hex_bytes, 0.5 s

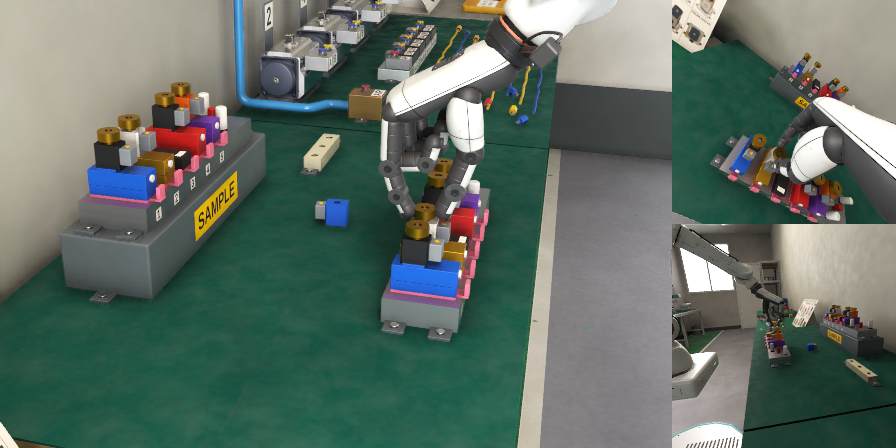R 111 399 940, 0 100 -2, -97 0 25, 7, tips 17 46 177, 26 86 179, 9 63 100, -14 58 88, -31 57 79. Base. Camera 517, 1 41 91, 100 -2 0

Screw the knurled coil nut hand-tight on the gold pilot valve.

800800800800800800E4E7B470B8287FA8E282D800800800800800800800800800800800800
